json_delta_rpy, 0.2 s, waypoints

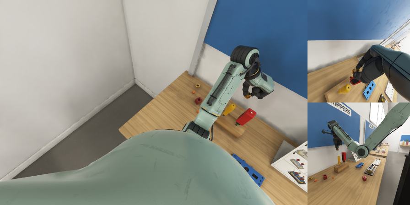R 596 -337 288, 1 -7 -100, 1 -100 7, 4, tips 20 39 148, 22 69 150, 8 55 76, -13 52 68. Base. Camera 96 16 887, 49 12 -86, 24 -97 0

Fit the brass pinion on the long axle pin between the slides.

{"arm": {"position": {"x": -62.1, "y": 7.7, "z": 1.8}, "rotation": {"roll": 0.3, "pitch": 0.8, "yaw": -2.5}, "grip": 0.00, "thumb": {"thumb_x": 1.7, "thumb_y": 17.4, "thumb_z": -5.5}, "index": {"index_x": 2.9, "index_y": -17.2, "index_z": -6.0}, "middle": {"middle_x": 0.0, "middle_y": -0.5, "middle_z": 0.1}, "ring": {"ring_x": 0.0, "ring_y": 0.1, "ring_z": 0.0}}}
